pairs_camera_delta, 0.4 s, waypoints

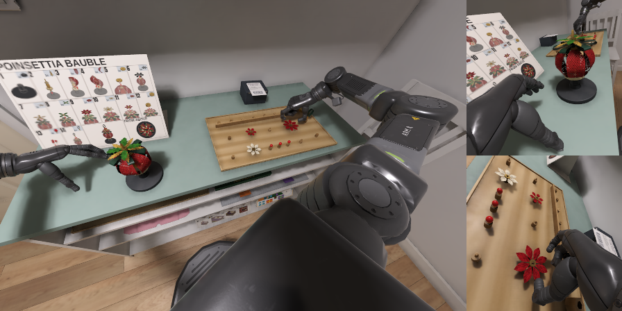R 271 -163 726, -7 59 80, -99 -11 -1, 35, tips 15 12 111, 15 81 112, 6 43 74, -10 41 66, -21 39 59. L -445 48 482, 48 53 70, -48 82 -30, 96, tips 15 12 123, 21 -106 124, 4 -106 125, -13 -107 122, -28 -104 102. Base. Head -43 49. Camera 1306, 7 -59 -80

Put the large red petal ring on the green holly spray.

R: position x=+0 y=+5 z=+4 grip=-1 thumb thumb_x=+0 thumb_y=+0 thumb_z=-1 index index_x=+0 index_y=+0 index_z=+0 middle middle_x=+0 middle_y=+0 middle_z=-1 ring ring_x=+0 ring_y=+0 ring_z=+0 little little_x=+0 little_y=+0 little_z=+0 | L: position x=+0 y=+0 z=+0 rotation rx=-0.3 ry=-0.5 rz=-0.1 | base forward=+0 left=+0 turn_left=+0.0
